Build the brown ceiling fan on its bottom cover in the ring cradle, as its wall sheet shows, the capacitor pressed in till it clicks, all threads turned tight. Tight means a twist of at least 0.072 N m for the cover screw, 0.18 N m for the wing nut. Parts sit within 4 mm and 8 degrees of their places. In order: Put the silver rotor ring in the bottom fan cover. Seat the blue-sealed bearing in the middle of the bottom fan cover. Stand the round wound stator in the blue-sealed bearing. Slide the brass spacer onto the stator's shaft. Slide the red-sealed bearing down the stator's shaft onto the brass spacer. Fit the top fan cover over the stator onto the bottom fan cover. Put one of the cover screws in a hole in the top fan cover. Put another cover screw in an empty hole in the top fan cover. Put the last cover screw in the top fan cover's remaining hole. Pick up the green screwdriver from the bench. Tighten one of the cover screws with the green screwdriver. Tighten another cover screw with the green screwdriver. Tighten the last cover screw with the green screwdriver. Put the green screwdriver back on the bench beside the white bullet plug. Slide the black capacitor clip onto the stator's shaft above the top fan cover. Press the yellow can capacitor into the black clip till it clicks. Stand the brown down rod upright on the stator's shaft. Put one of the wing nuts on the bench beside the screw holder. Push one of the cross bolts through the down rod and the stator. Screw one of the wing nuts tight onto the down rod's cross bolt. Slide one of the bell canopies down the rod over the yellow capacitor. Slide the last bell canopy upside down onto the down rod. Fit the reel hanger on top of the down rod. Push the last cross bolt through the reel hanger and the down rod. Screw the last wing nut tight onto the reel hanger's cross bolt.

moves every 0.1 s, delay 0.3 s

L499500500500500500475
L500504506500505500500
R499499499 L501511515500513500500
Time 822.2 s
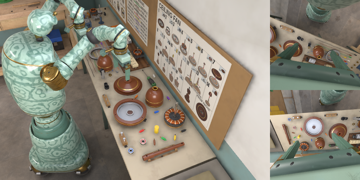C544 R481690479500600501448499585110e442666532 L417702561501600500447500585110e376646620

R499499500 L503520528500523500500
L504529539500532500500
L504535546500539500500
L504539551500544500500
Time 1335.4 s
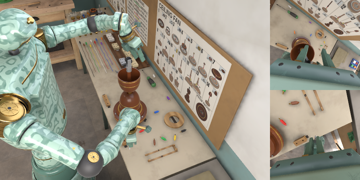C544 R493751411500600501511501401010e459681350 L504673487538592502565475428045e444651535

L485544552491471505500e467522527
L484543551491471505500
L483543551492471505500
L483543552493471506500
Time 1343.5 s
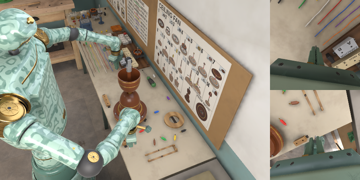C544 R493751411500600501511501401010e459681350 L464764583500600500556500583002e401680562

B479497560
B478497562
B480498556
B485499544
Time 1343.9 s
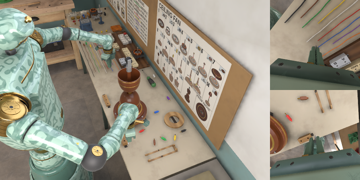C544 R491751421500600501520501402010e462681357 L446764589500600500548500588002e385680563

B491499526
hold
hold
hold
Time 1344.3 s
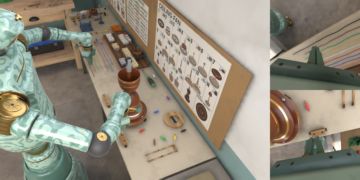C544 R482751439500600500536500407010e465681371 L410764597500600500533500594002e353680561

hold
hold
hold
hold
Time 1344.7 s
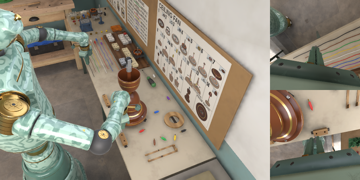C544 R482751439500600501537501407010e465681371 L409764597500600500532500595002e353680561

Re502495501
Re506485502
Re509477504
Re509474506
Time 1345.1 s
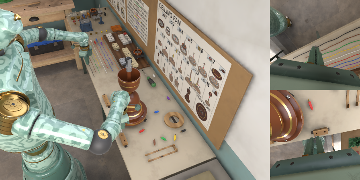C544 R482751439500600501537501407010e465681371 L409764597500600500532500595002e353680561

R500500499e508473507
R500499499e507474508
R500492498e506476506 L504496494498497500500
R500480499 L510489485494491499500
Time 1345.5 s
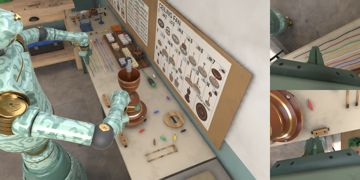C544 R482751440500600501537500407010e468673373 L409764597500600500532500595002e353680561

R500465499 L519480472488484499500
R500452499 L526473462484478499500
R500442500 L533467454480473499500
R500436500501499501500 L536464450478470499500
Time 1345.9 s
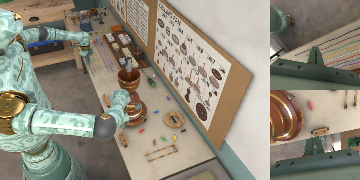C544 R482747440500600501537501407010e471663374 L411762594501600496527503596002e354680561

R498435504507496502500 L537461447476469501500
R496438509516492504500 L537460446474470504500
R494452514524488506500 L538460446473472506500
R492471518529485507500 L539459446473473508500
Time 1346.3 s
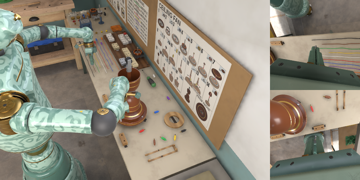C544 R482721440500600504538503407010e471647368 L426748574510595470486532594002e357677562

R492484519532484506500 L538459447472474510500
R492488519535485504500 L538459448471475511500
R493487518536486502500 L537458448471477513500
R492487518536487501500 L537457448470479515500
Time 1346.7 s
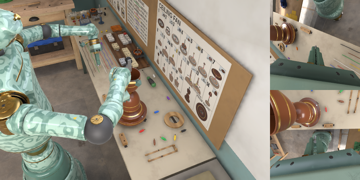C544 R480705445491595531550531419010e470648358 L439733555519582446453556568002e362676561

R493486517536489499500 L538458448469481517500
R494486516537491498500 L538458449469483517500e524515486
R494485515538493497500 L537458450469485518500e526524479
R495485514538495496500 L536458451469488520500e529528473
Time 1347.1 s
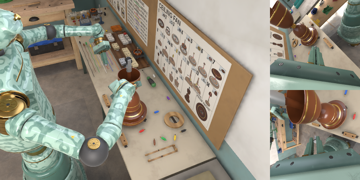C544 R477700453478570568562564455010e465662348 L455716534527560424426563523002e370677559

R496484514538498495500 L534459453469491520500e531525469
R496485514537501493500 L532462456471493519500e530523467
R498486514531511490500 L527468464476495516500e524519470
R500488514522523487500 L520475473482496512500e518515476
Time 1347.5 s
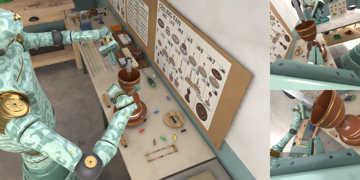C544 R474694459471529591569572499010e459679344 L471699513533531411411541481002e381684551

R501489513512530486500e480519493 L514483481487497508500e511510482
R502491511504532487500 L509488487491498505500e507506487
R502493509500531489500 L506492492494498504500e504504492
R502493507498530490500e523473502 L503496496497499502500
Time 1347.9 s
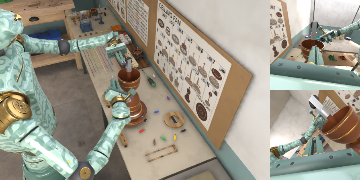C544 R473689465485493599580557517010e448698347 L482686497535507407407509466002e392692539

R503494506496530490500 L501499499
R503497506492531490500
R502495507490533490500
R501495506488534491500
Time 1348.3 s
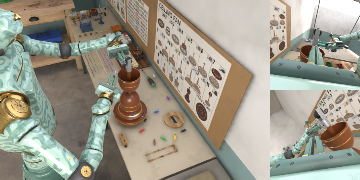C544 R474685469526489596589542481010e452692346 L485682493537500407407500463002e394694535

R500495506487534492500
R500494504487532494500
R499494503487529496500
R499495502489523497500
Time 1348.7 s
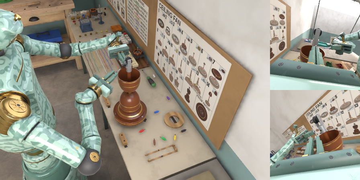C544 R476683472565493576575525438010e455696361 L485683493537500407407500463002e394694535

R499496501492518498500
R499498501495513499500
R499498500496509499500
R499499500498505499500
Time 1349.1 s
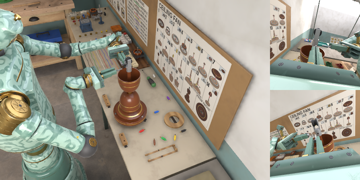C544 R475681474589499546546506411010e447707385 L485683494537500407407500463002e394694535

hold
hold
hold
hold
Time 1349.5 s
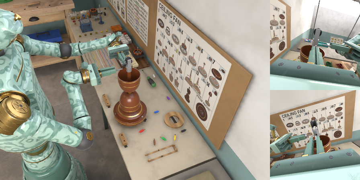C544 R475680474594500533533500406010e442710393 L485683494537500407407500463002e394694535

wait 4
L498500500
hold
hold
hold
R505501499500499500500 L508495496
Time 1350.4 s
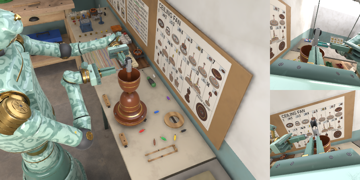C544 R475680474595500533533500405010e442710393 L485683494537500407407500463002e394694535

R510502499500498499500 L516491491
R511502499 L521488487
R508502500 L522489485e520490484
R503500501 L517491483500499500500e517496482
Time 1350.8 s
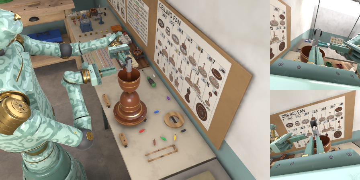C544 R476681474594500533533500406010e442710393 L487682493537500407407500463002e395693535

L512495480e511500484
L508498482e506502489
L505499485
L503499489
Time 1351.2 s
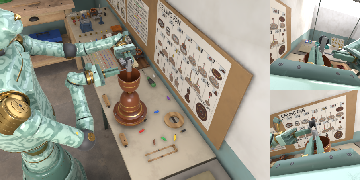C544 R479681474594499534534500406010e444708391 L495678486537500407407500463002e403689529

L502499491
hold
hold
hold
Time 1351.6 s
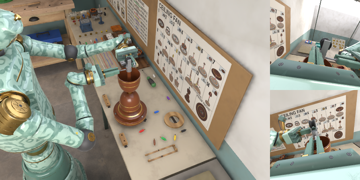C544 R479681474594499534534500406010e444708391 L497678480537500407407500463002e405690525

L499500500
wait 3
R501499501
R503499501
R504499502
